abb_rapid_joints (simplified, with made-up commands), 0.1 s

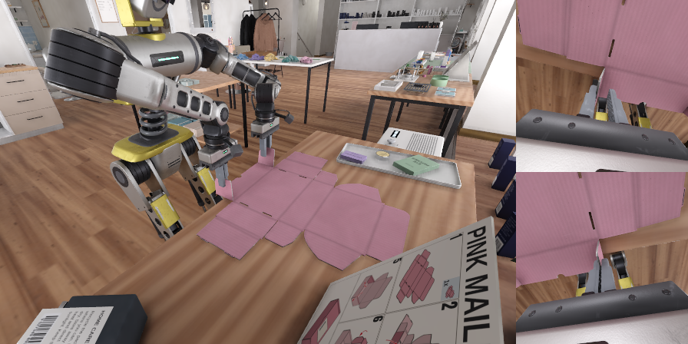R joints 98 24 -122 119 -98 61 -81, 327 -72 840, 0 1 -100, -7 -100 -1, 2. L joints 45 45 -63 122 -119 99 -116, 342 161 840, 0 0 -100, -6 -100 0, 21. Torso joints 406. Base. Camera 726 -516 1231, -45 72 -52, 86 51 -3
T_ROB_R: MoveAbsJ [97.9,23.9,-121.6,118.8,-97.9,61.2,-81.3], v10, fine, tool0;
T_ROB_R: g_MoveTo 1.5;
T_ROB_L: MoveAbsJ [45.5,44.8,-62.9,122.4,-119.4,99.4,-116.1], v10, fine, tool0;
T_ROB_L: g_MoveTo 20.5;
Set_torso [405.9];
Set_base [0.0,0.0,0.0];

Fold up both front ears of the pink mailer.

T_ROB_R: MoveAbsJ [97.8,24.0,-121.7,118.7,-97.8,61.2,-81.5], v20, fine, tool0;
T_ROB_R: g_MoveTo 0.0;
T_ROB_L: MoveAbsJ [45.2,40.6,-63.4,121.0,-120.9,101.4,-114.5], v200, fine, tool0;
T_ROB_L: g_MoveTo 28.4;
Set_torso [404.8];
Set_base [-0.1,0.0,0.0];
